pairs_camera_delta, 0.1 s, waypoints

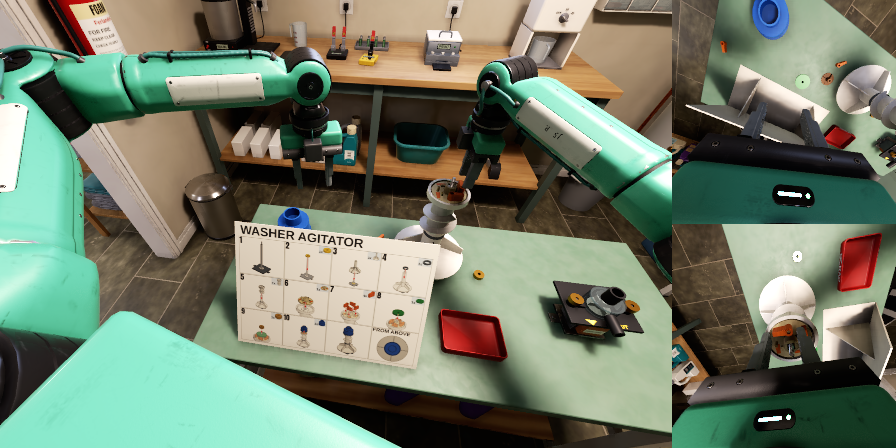R 297 -107 652, 0 68 73, -13 72 -68, 37. L -46 -92 610, 0 69 73, 99 -12 11, 50. Base. Camera 700, 0 -68 -73

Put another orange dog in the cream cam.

R: position x=+10 y=+4 z=-40 rotation rx=+0.1 ry=-0.6 rz=-0.6 grip=-1 | L: position x=-39 y=+14 z=+17 rotation rx=+0.0 ry=+8.3 rz=+9.1 | base forward=+0 left=+0 turn_left=+0.0
